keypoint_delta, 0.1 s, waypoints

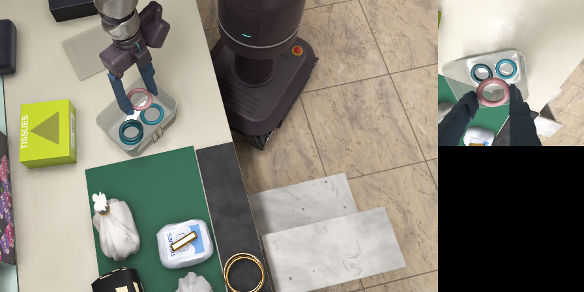R -190 1020 528, 11 98 -18, 69 5 72, 66. Camera 1876, -1 94 35, 100 1 0

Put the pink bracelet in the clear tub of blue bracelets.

R501514499510502511488500487
